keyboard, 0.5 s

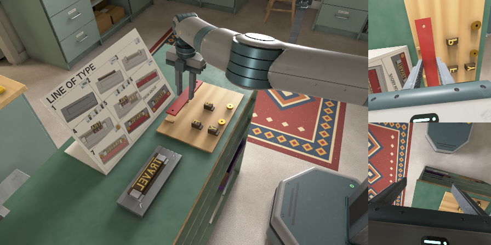R 376 510 890, 0 100 0, -37 0 -93, 128. L -15 673 749, -4 100 -6, 88 0 -48, 37. Camera 1604, -2 74 67, 100 3 0

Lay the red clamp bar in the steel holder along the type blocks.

R> s1 L> a34 s132 i1 l1 x37
